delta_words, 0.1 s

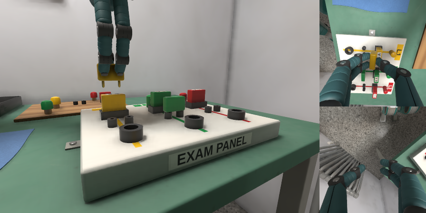R 379 -57 162, -2 100 0, -97 -2 26, 34, tips 0 -26 145, 12 25 146, -12 25 147. L -77 -17 242, -1 100 0, -47 0 88, 9, tips 0 13 145, 12 -12 146, -12 -13 146. Base. Head 14 12. Camera 104, 0 20 98, 100 0 0

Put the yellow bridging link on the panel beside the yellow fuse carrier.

R right 0 open 1t500500500i500500500m500500500 L right 15 down 14 near 19 tipaway 0 close 9t500484493i500513495m500510496 B500500500 E499500
